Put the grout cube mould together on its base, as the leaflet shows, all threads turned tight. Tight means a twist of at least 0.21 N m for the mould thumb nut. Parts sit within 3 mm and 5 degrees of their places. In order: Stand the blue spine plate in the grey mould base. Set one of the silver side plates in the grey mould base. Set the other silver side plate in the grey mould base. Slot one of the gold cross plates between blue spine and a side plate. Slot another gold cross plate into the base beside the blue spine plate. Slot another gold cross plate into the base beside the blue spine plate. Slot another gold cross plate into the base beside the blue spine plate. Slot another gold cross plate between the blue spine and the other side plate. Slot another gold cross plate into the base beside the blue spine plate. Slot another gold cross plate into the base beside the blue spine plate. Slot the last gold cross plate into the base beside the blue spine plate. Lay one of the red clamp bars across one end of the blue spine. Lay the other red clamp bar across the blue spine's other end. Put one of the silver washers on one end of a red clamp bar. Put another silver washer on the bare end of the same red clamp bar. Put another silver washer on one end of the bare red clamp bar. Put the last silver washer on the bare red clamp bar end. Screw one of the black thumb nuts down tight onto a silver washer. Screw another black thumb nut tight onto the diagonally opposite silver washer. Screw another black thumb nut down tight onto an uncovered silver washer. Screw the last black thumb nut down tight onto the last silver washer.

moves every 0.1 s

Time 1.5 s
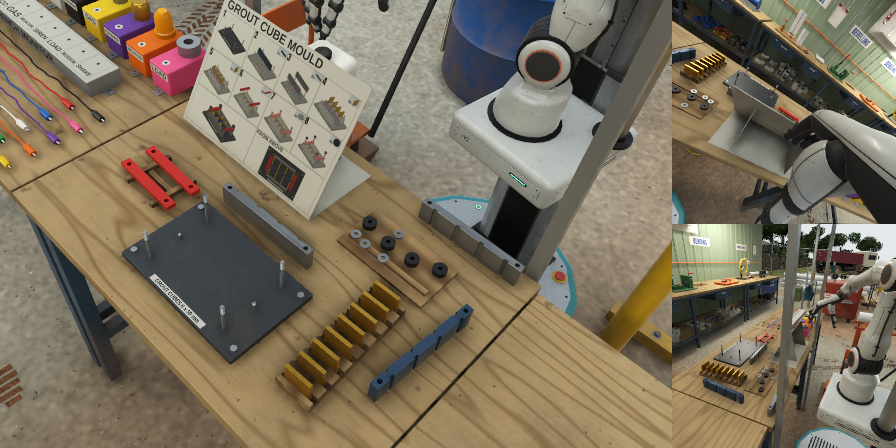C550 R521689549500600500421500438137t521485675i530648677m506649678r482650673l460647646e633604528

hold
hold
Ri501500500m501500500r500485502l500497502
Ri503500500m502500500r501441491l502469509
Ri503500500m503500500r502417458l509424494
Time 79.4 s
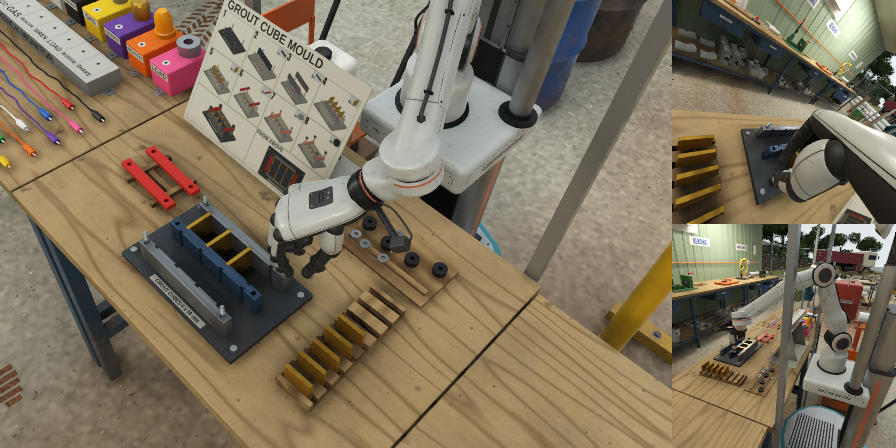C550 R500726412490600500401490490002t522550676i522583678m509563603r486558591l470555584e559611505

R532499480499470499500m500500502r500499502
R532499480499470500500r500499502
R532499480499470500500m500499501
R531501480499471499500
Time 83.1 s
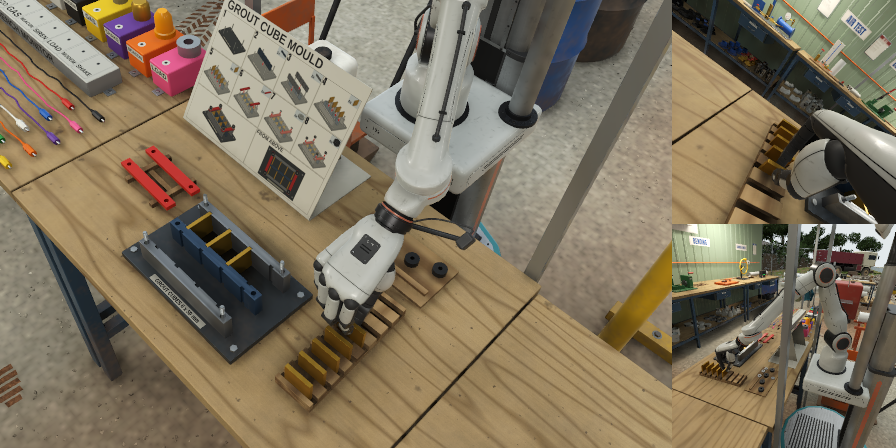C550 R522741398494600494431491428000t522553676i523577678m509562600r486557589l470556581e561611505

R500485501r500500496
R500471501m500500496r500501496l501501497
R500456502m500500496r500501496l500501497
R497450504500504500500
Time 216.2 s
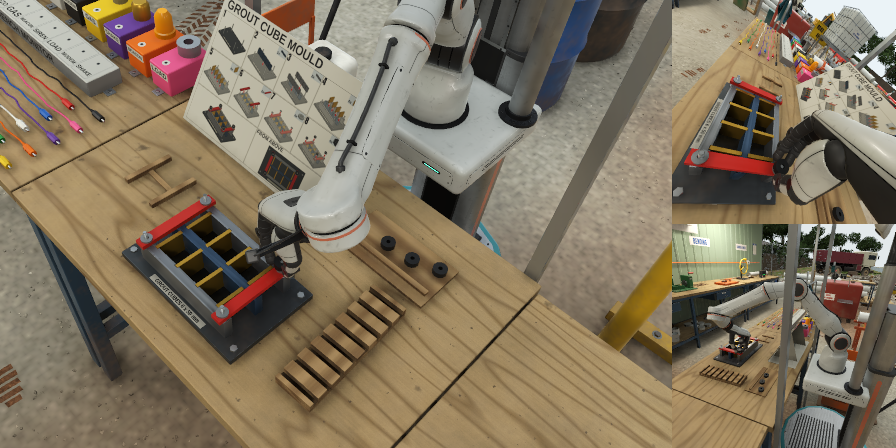C550 R491732422501600499459501591020t518546676i536586678m509589678r486561579l469560572e545629483

R501490502t500498500i499502500m500501500
R504483504t500498500i500502500m500502500
R520485511t501494500i499507500m500507500r500499502l500499502
R538493519500499500500t502492500i499510499m500507499r500495505l501497507
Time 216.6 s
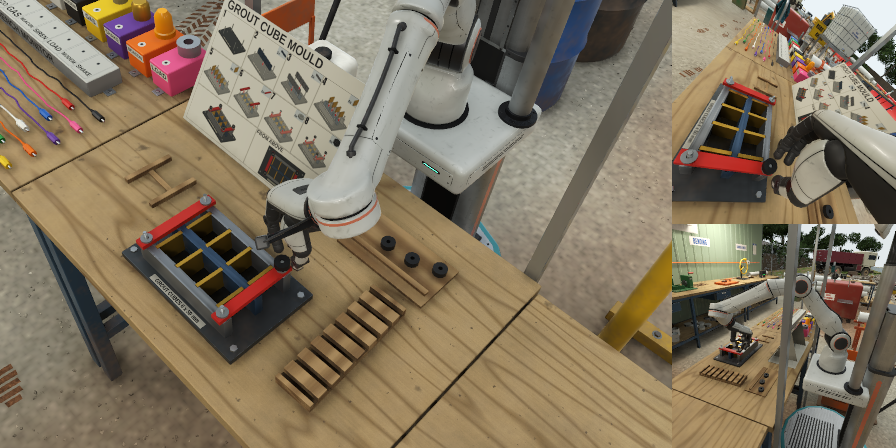C550 R496728425501600499459502591030t519541676i535592678m509594678r486560581l469559574e547625486

R549501525i499507500m500505500r500497508l500498505
R554505528501499500500t502496500r500499505l501498507
R556507529501499500500r500500503l501499506
R556507529501499500500i499499500r500500503l501498504
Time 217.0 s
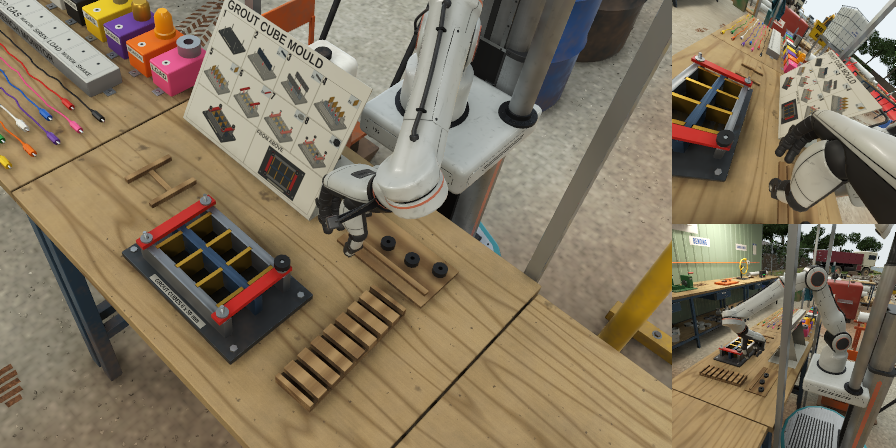C550 R520730437499600499457501590040t521536676i534597678m509597678r486557588l469556582e558615497

R555507529502499500500r500500503l500500502
R553509528502499499500r500500503l501500502
R543517522r500500503
R529525516r500500503
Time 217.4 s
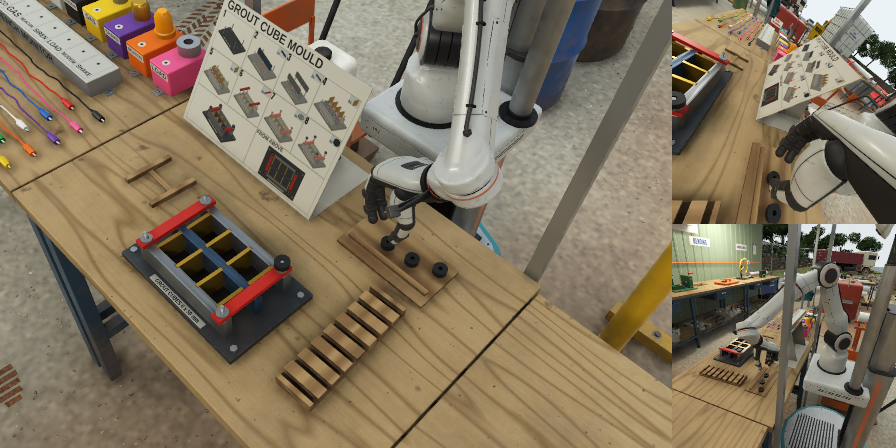C550 R540736449498600500456500590039t521536676i533596678m509597678r486557592l470556585e566611504

R514525508
R505520503
R500511501
hold
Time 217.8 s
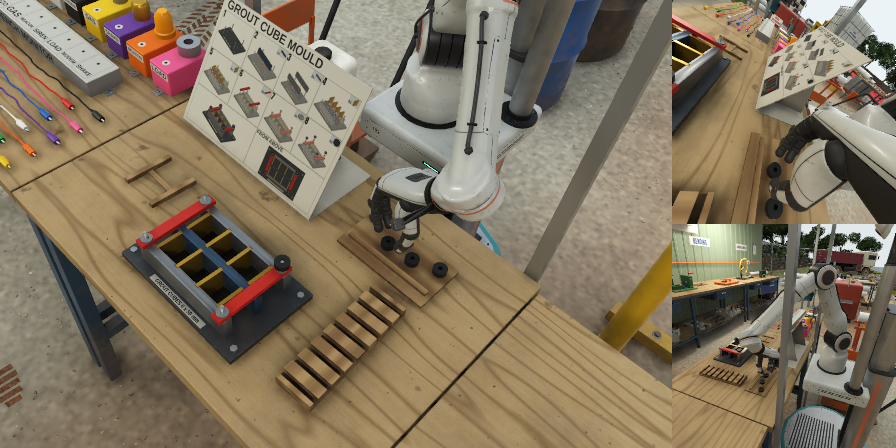C550 R542744450499600500456499590039t521536676i533596678m509597678r486557593l470556585e567613501

R499499501
hold
R499500501
R499505501500499500500
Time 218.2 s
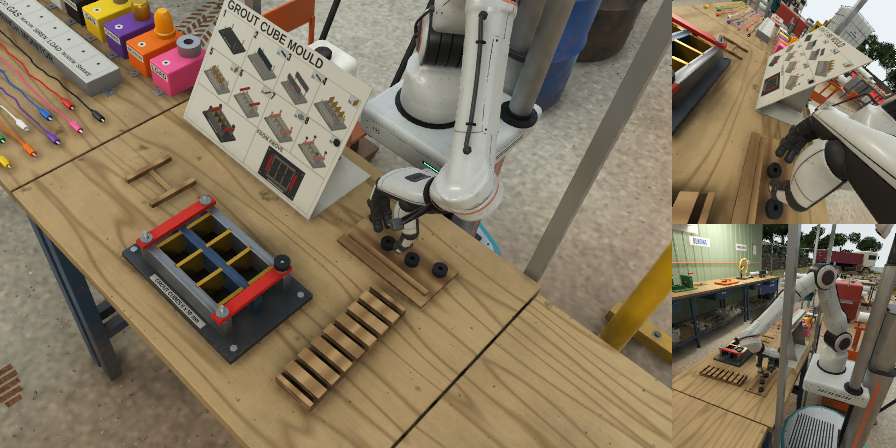C550 R542744450500600500456500590039t521536676i533596678m509597678r486557593l470556585e566613501

R499510501501499500500
R499512501
R499510500
R500506501
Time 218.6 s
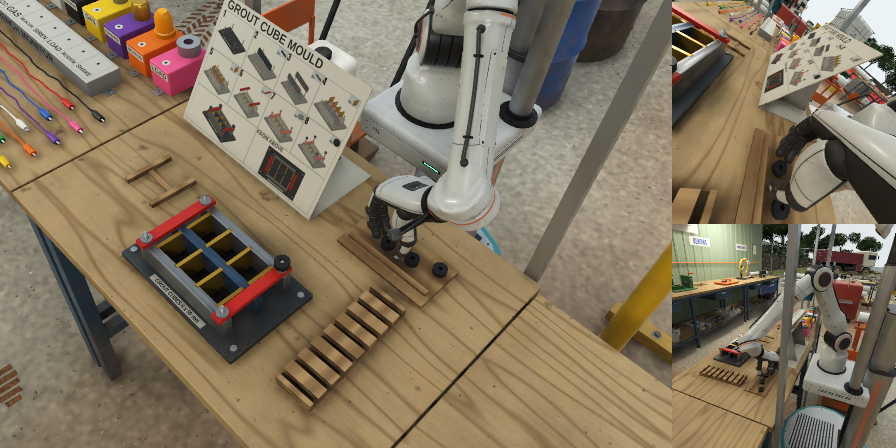C550 R542749450500600502455498589039t521536676i533596678m509597678r486557593l470556585e566615497

R500501501
hold
hold
Rt500501501i500497500m500497500
Rt500504501i500495500m500494500
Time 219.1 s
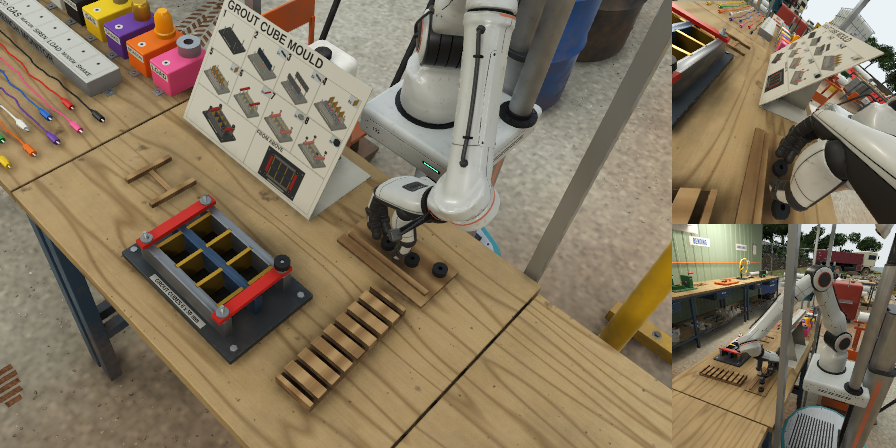C550 R542749450500600501455499589037t521536677i533595678m509595678r486557593l470556585e566615497

Ri500495500
Rt500506500i500494500m500494500
Rt500506500i500495500m500494500
Rt500506500i500494500m500494500
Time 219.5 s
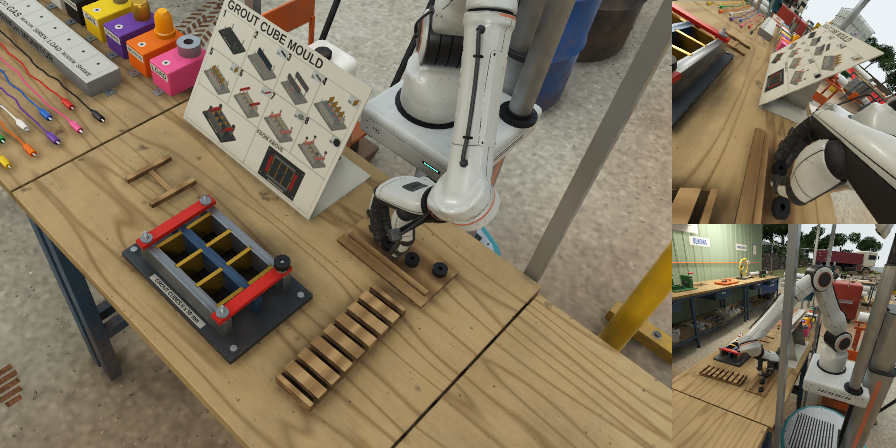C550 R542749450500600501455499589023t521543677i533588678m509588679r486557593l470556585e566615497

Rt500506500i500494500m500494500
Rt500503499i500499499m500498499
Rt501507498i500498499m500498498r500500499l500500498
Rt501511496i499497498m500496497r500500496l500500496
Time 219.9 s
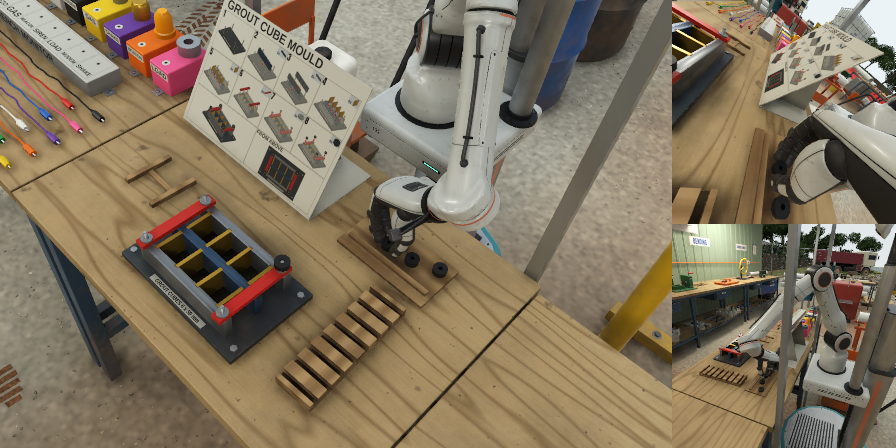C550 R542749450500600501455499589021t521544677i534587678m509587678r486557593l470556584e566615497

R500498501t501512497i499495499m500495498l501500496
R500489501i499494498m500494498r500500496l501501496
R498479501500499500500r500500496l501501496
R492467501500495500500r500501496
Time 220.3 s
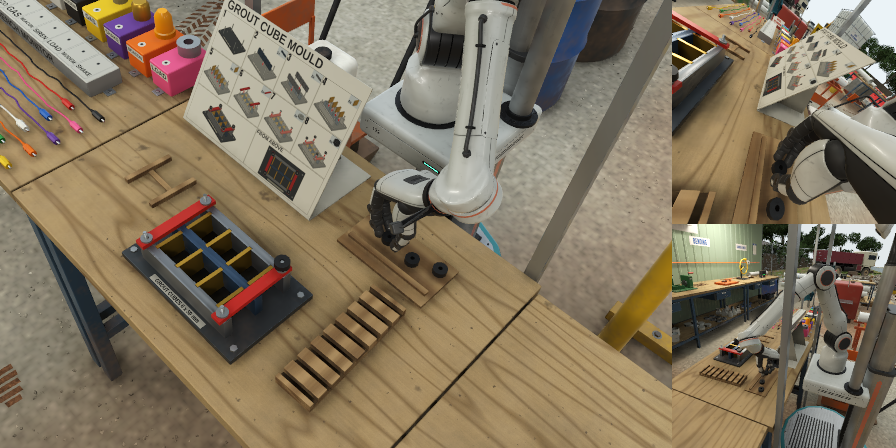C550 R541743450500600501453499588020t521545677i534586678m509586678r486557587l470557578e566613500

R483461500500489500500r500501496l500501497
R471472499500481500500r499501496l500501497
R460487498500474501500
R454495497500470501500r499501497l500501497
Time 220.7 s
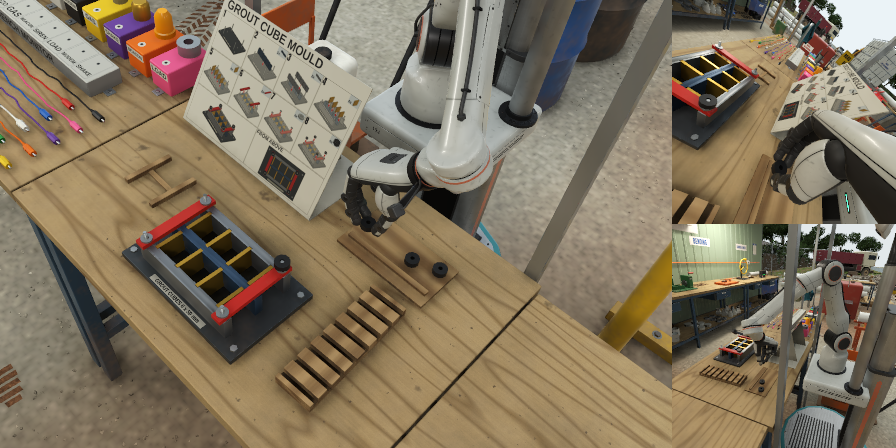C550 R527733448500600501428500570020t521545677i534586678m509586678r486558582l469558575e566609510

R453496497500469501500
R453495497499469502500
R454495498499469502500r500502499l500501499
R455495498499470502500
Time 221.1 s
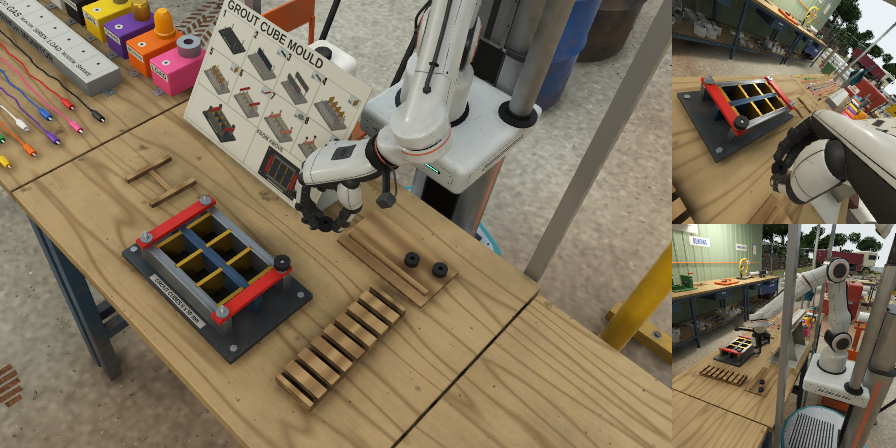C550 R507731446500600501404500529020t521545677i534586678m509586678r486559580l469559573e564606519

R454495497499470502500
R454494497499470502500r500502499
R454494498499469502500
R455495498499470502500
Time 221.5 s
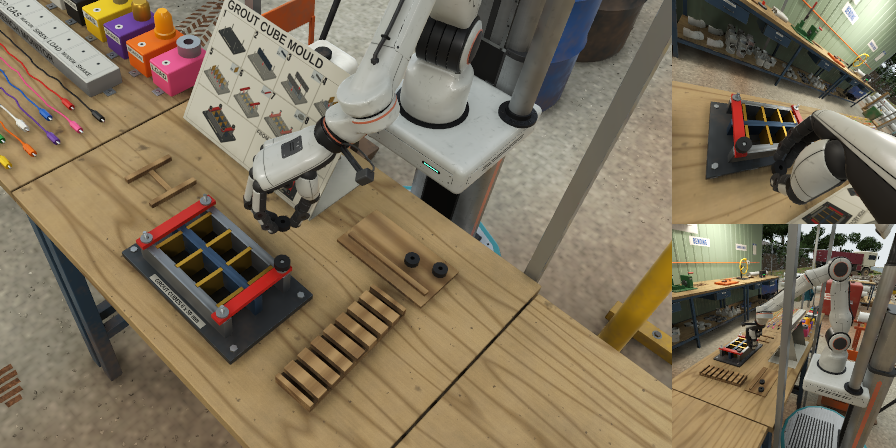C550 R487729443500600501401501483020t521545677i534586678m509586678r486561579l469560572e561605526

R456496498499471501500
R465496499498476501500
R473495499498482502500
R478496499499486502500
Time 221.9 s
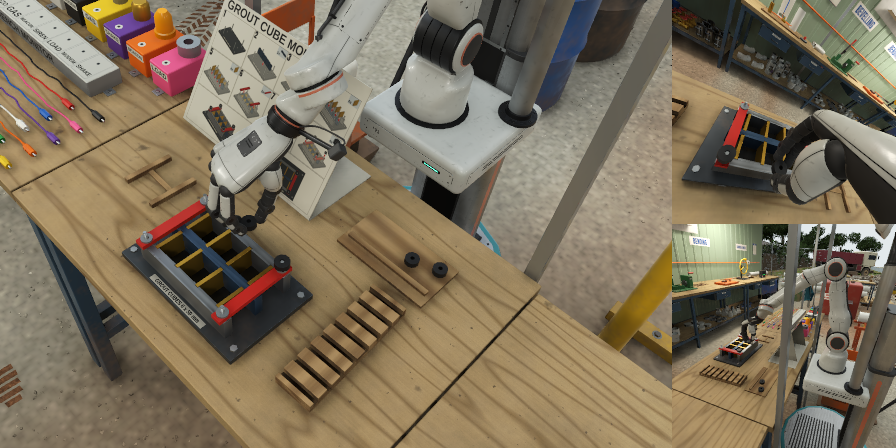C550 R473728441500600500413500451020t521545677i534586678m509586678r486561579l469560572e557605526

R481497499499488501500
R483497500499489501500
R483497500499490501500
R485498501499491500500
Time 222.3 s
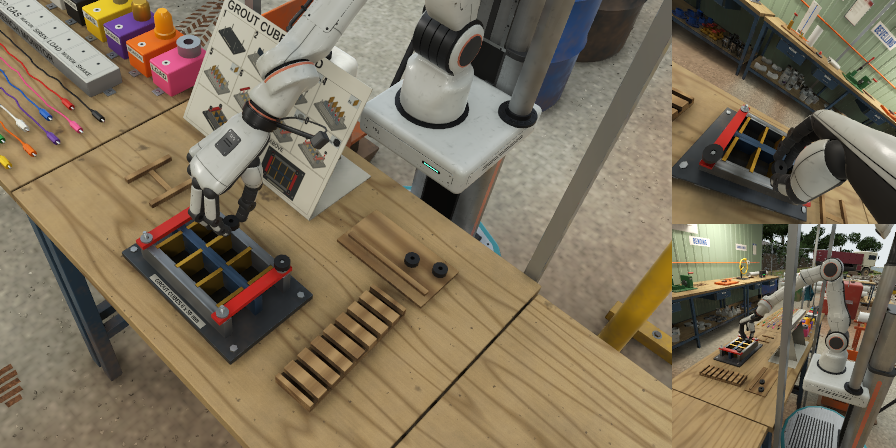C550 R466727441500600500422500438020t521545677i534586678m509586678r486561579l469560572e552606525

R485497500499491500500
R485497500499490501500
R484498500499489501500
R483498499499488500500
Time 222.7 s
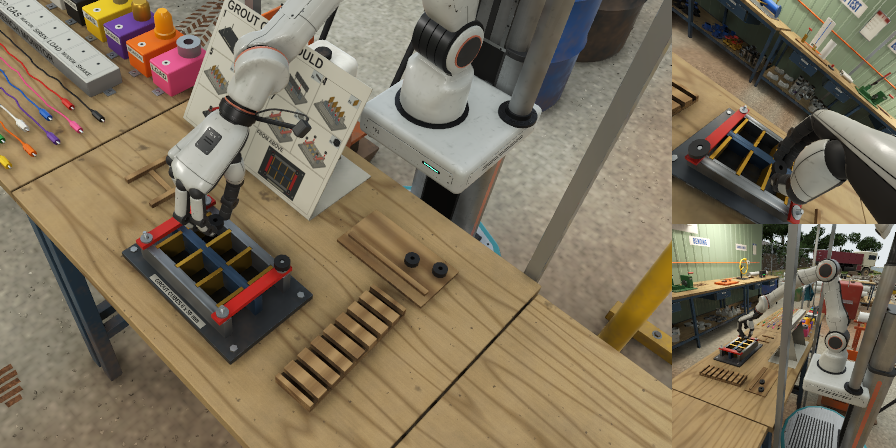C550 R459727440500600499432499426020t521545677i534586678m509586678r486561579l469560572e547608523

R481497499500487500500
R479496499500486500500
R478496499499485500500
R473496498499482501500
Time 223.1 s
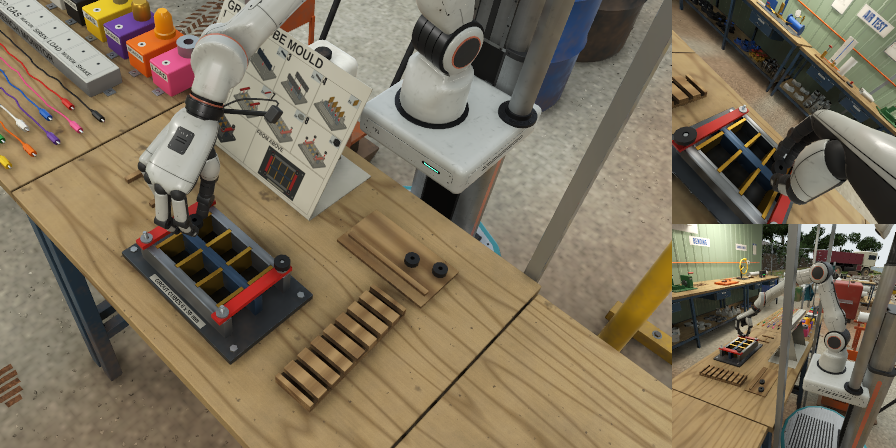C550 R449726439500600499451500413020t521545677i534586678m509586678r486561579l469560572e538611520

R464496498499476501500
R459495497499472500500
R460496498499473500500t502511497
R468499499499478500500
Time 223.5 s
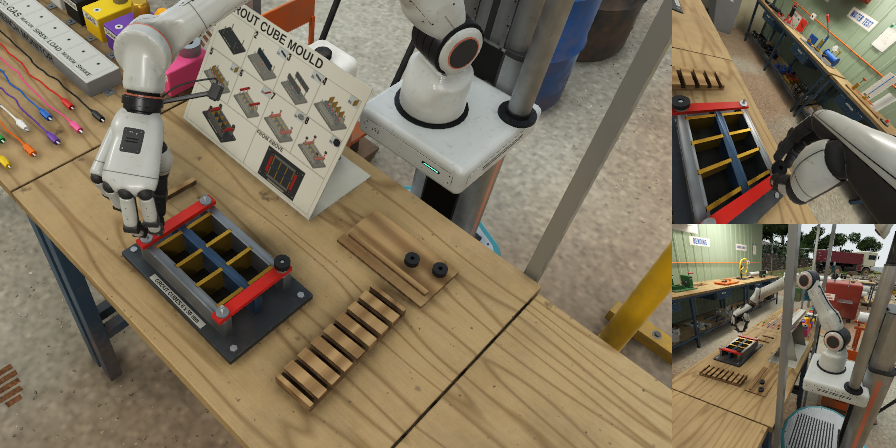C550 R432724436500600499488499401020t521545677i534586678m509586678r486561579l469560572e519623515

R481506500499487500500
R491508500500494500500
R498504501
hold
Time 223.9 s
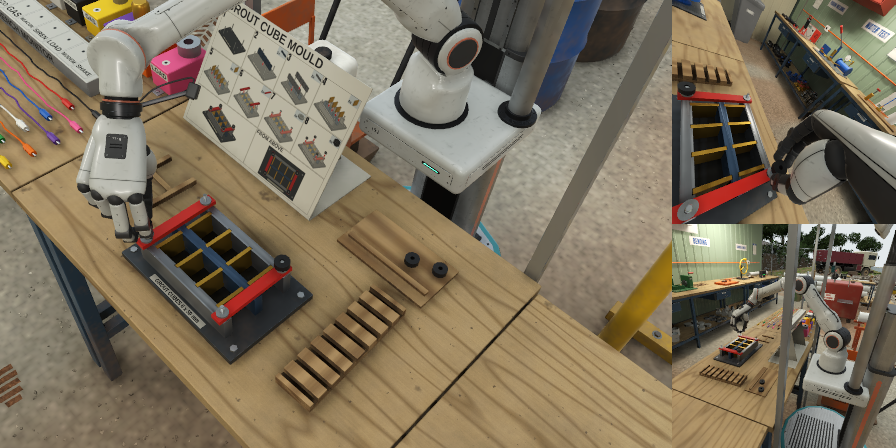C550 R428727436501600499497499400020t522545677i534586678m509586678r486561579l469560572e511630513

R501499501499501501500
R501499500
hold
R501500500
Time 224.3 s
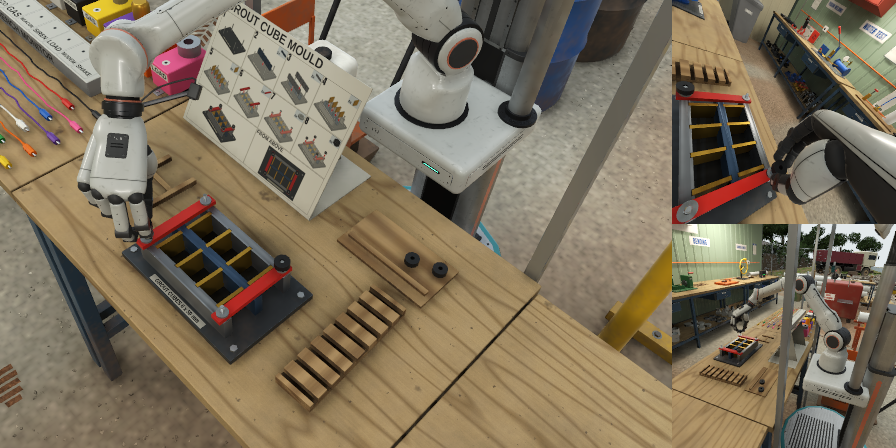C550 R428727436500600498497498400020t522545677i534586678m509586678r486561579l469560572e512630513

R500504499
R500507499
R501509500
R501508501
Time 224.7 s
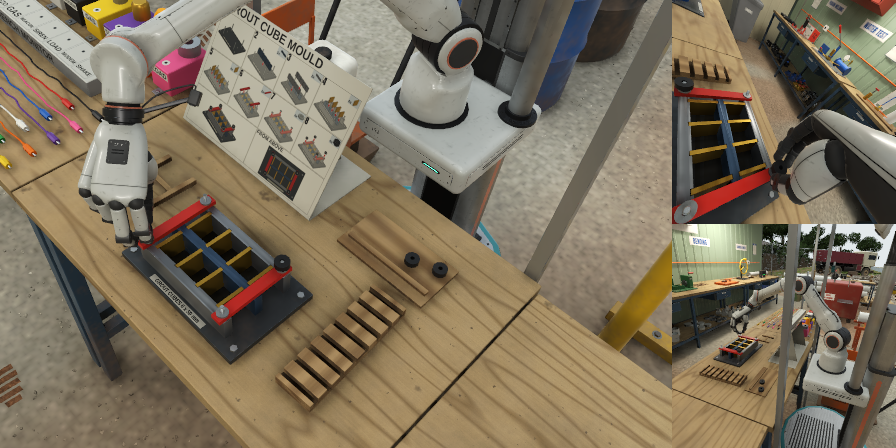C550 R428730436500600499497499400020t522545677i534586678m509586678r486561579l469560572e511631513

hold
Rt501509498i499495499m500496499
R501500500t501508498i499496499
hold
R501500498501500500500t500505499i499497499m500498499
R501501494502500500500t500501500i500499500m500500499
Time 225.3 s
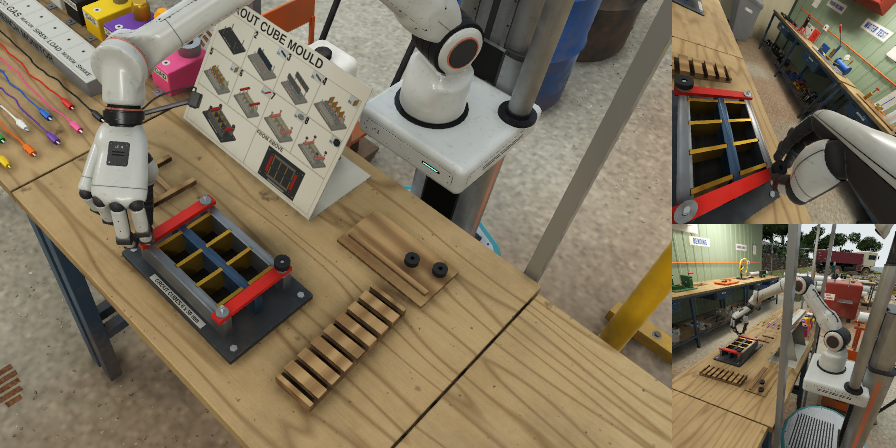C550 R428731435500600499497499400021t522544677i534586678m509585678r486561579l469560572e511631512

R505501490502500500500t500500499i500501500m500501500
R512501488t500501499i500503500m500503500
R514500487t501503499i500504500m500504501
R510499483500500500500t502505499i500504500m500504500
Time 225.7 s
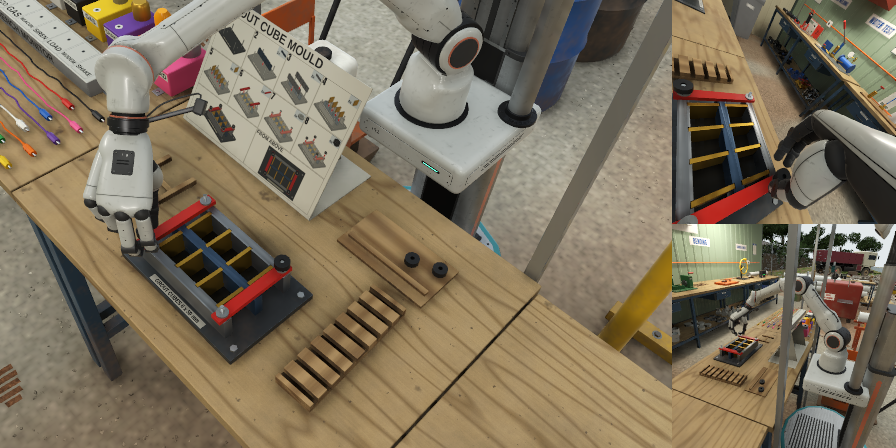C550 R431731432500600501497501400033t521534678i534588678m509588678r486561579l469560572e512631511

R503498481t501505498i500505500m500506500r500499502l500499502
R494498482t498506498i500504500r500499506l501497507
R487498488t496507498r500498505l501498504
R483498495t493506499r500497508l501498507
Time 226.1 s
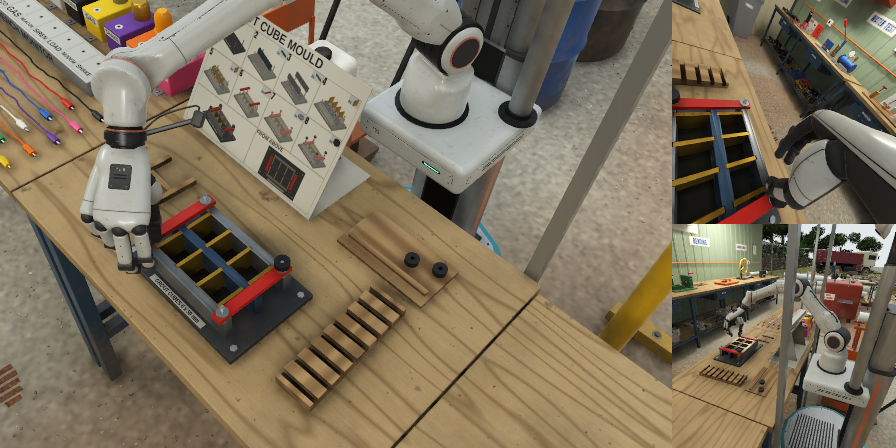C550 R431732424501600502496502400035t530538677i534593678m509594678r486560585l469557578e510635507

R480498504t489504499r500499505l500500504
R483499513t489498500r499501505l500500504
R490500519t492493501r500500503l501500502
R499501521t495489502l501499503
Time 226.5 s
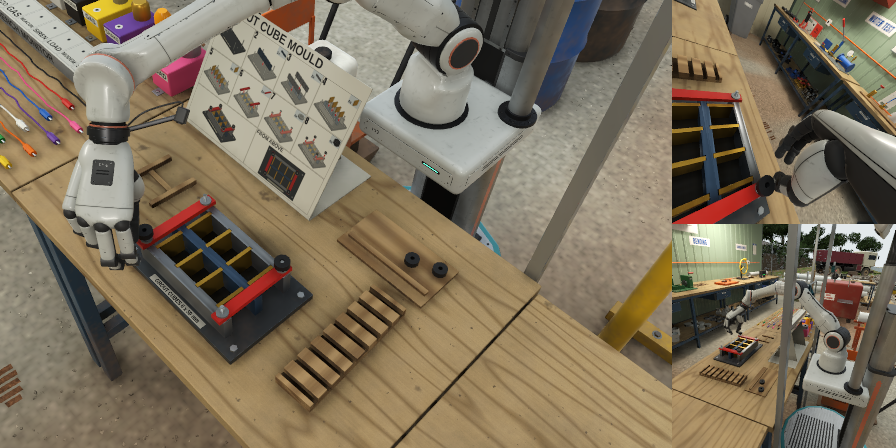C550 R424731427500600502497502400024t517549674i534593678m509594678r486559591l469557583e507638508

R507500518t500487503r500499502l501499501
R514500513t503489503r500499502l500499501
R518499506t505493502
R519499498t507498501
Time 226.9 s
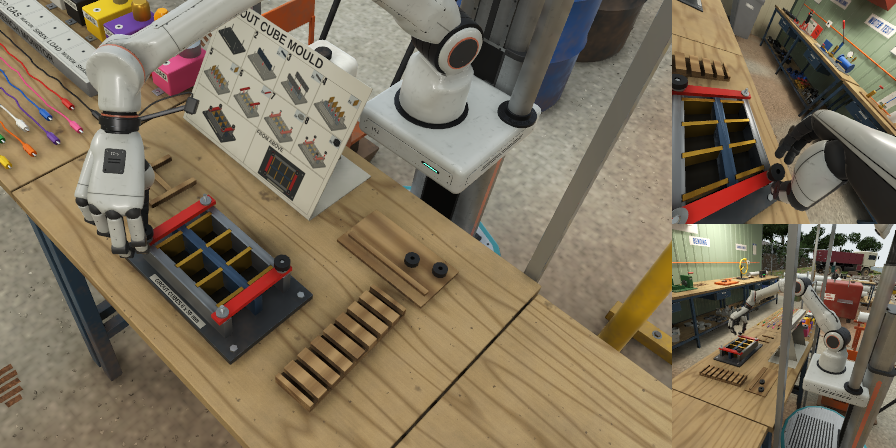C550 R428731433500600501497501400039t517534677i534593678m509594678r486557593l469555584e510632511

R515499490t505501500
R509499485t505504499
R502499483t503506499
R494499484t501509499
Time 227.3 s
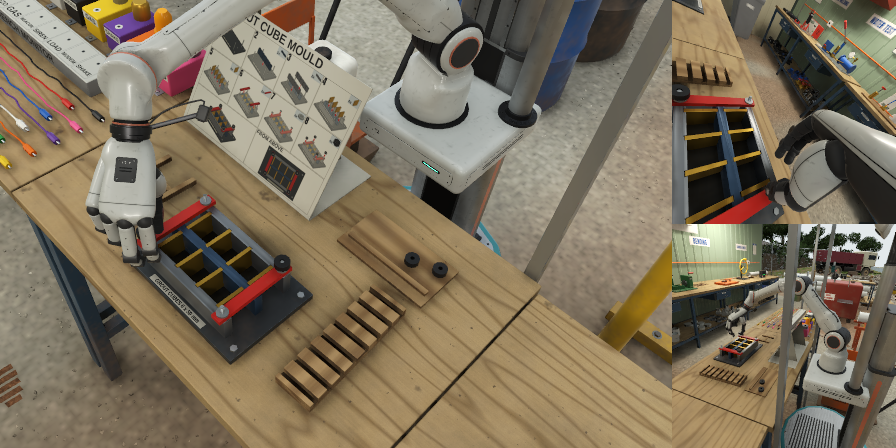C550 R432732428500600502496502400042t525530678i534593678m509594678r486557594l469555584e512632509

R487499488t498510498
R482498495t494510498
R480498504t490507499
R483500513t488500500
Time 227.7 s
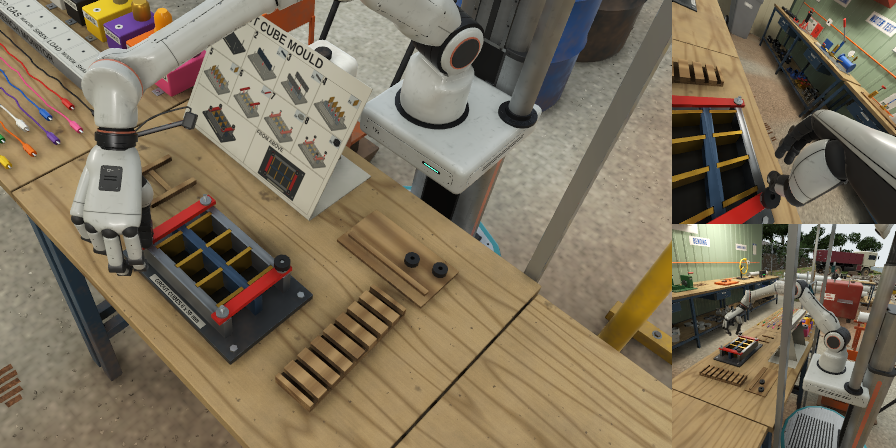C550 R427731424501600502496502400025t527547675i534593678m509594678r486557594l469555584e508637506

R489501519t490494501
R498501521t493489502
R506501520t497486503
R514500514t501486503
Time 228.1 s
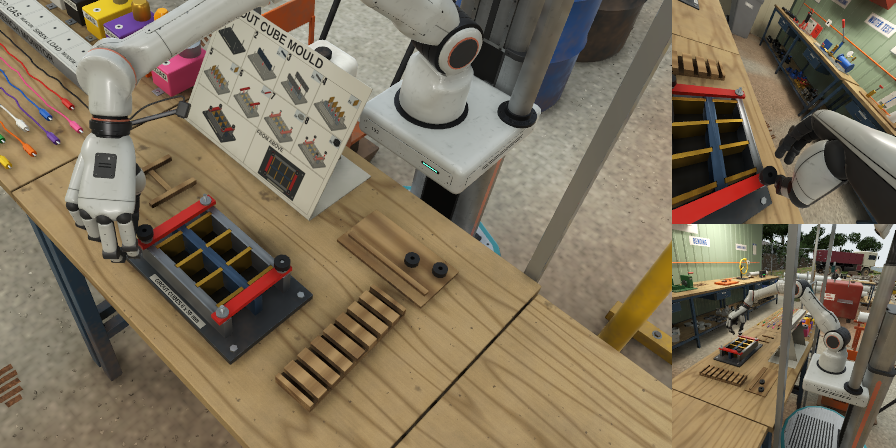C550 R424732431500600501497501400030t513543675i534593678m509594678r486557594l469555584e508636509

R518499507t505490502
R519499498t508495501
R515500490t507500500
R509499485t505503500
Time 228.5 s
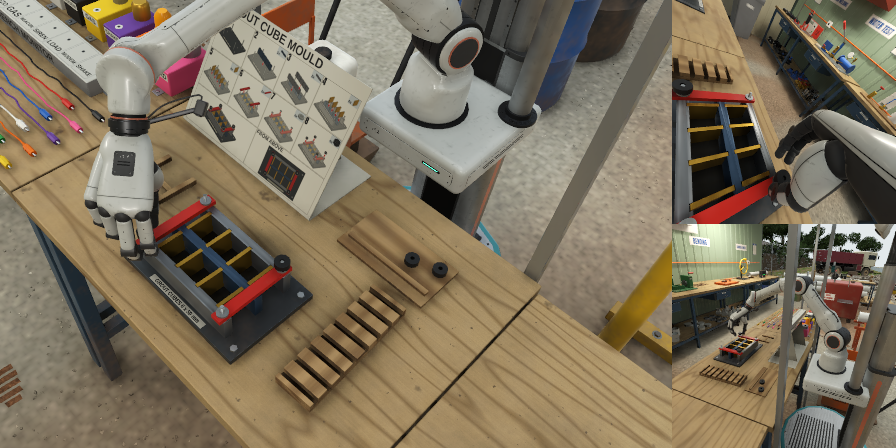C550 R431732431500600501497501400042t520530677i534593678m509594678r486557594l469555584e512631510

R502499483t503506500
R494499484t501509499
R487499489t498511499
R482498496t494510498
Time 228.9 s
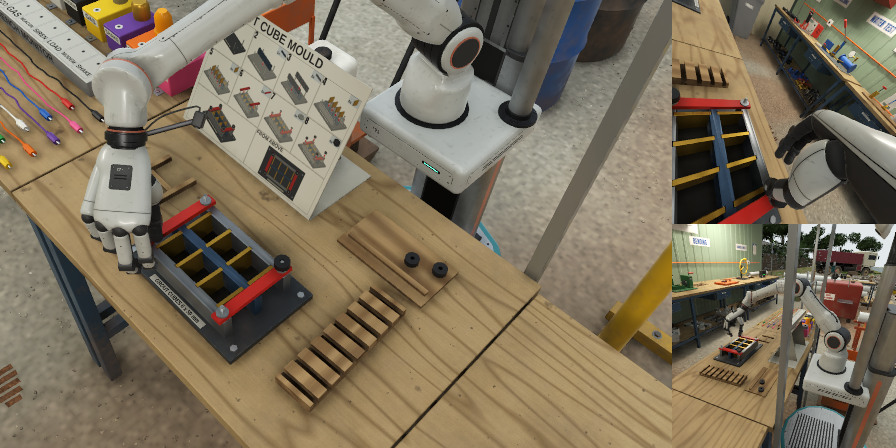C550 R431732424501600502496502400036t530536677i534593678m509594678r486557594l469555584e510635507

R480499504t491506499
R482500513t489500499
R489501519t490494501
R498501522t493490502
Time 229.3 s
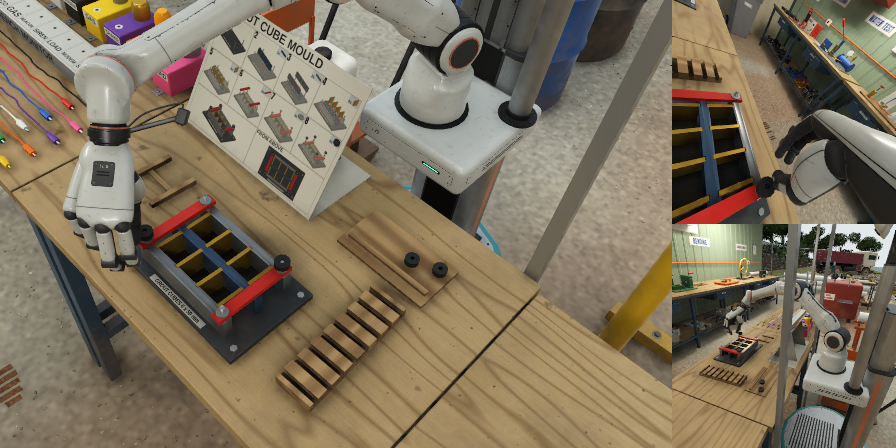C550 R424731427500600501496502400021t519551674i534593678m509594678r486557594l469555584e507638507

R506501520t497486503
R514501515t501486503
R518500507t505489502
R519499498t507495501
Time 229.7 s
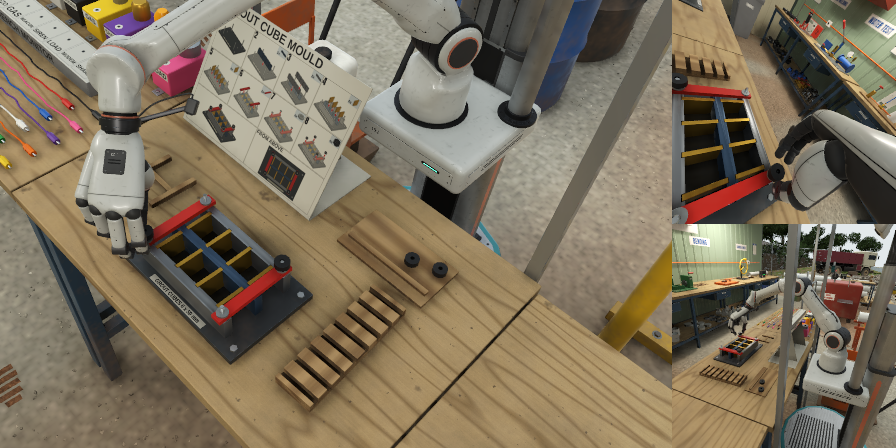C550 R428732433500600501497501400039t515534677i534593678m509594678r486557594l469555584e510633511

R515499491t507499500
R509499486t506503500
R502499483t504506499
R494499484t501508499
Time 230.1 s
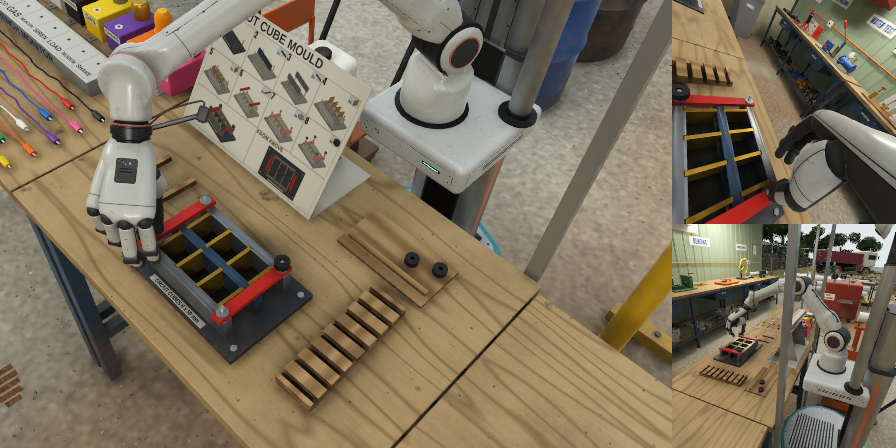C550 R432732428500600502497502400043t525529678i534593678m509594678r486557594l469555584e512632509

R487499489t498510499
R482499495t494511499
R480499504t491508499
R483500514t488501499
